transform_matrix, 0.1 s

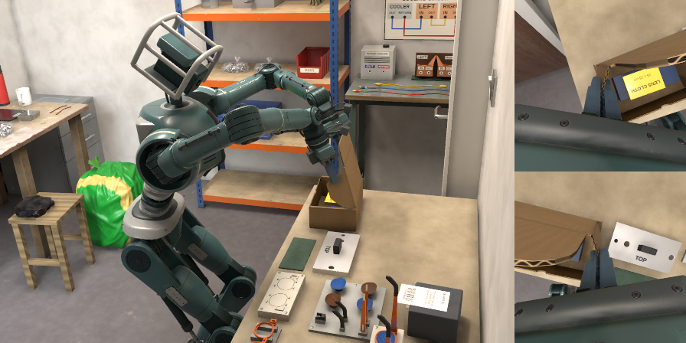R 512 -81 180, 35 -1 -94, 31 -94 13, 2. L 553 154 169, 47 -25 -85, -64 -76 -13, 3. Base. Camera 542 -1665 940, -15 90 -42, 99 14 -6
right matrix: 0.882 0.313 0.352 0.512 0.337 -0.941 -0.008 -0.081 0.329 0.125 -0.936 0.180; gripper: 0.002
left matrix: 0.615 -0.636 0.466 0.553 -0.600 -0.761 -0.246 0.154 0.511 -0.128 -0.850 0.169; gripper: 0.003
base: 0.000 0.000 0.000

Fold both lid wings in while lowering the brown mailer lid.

right matrix: 0.905 0.164 0.392 0.507 0.191 -0.981 -0.028 -0.073 0.380 0.100 -0.919 0.177; gripper: 0.004
left matrix: 0.682 -0.523 0.512 0.545 -0.484 -0.847 -0.220 0.149 0.548 -0.098 -0.831 0.164; gripper: 0.005
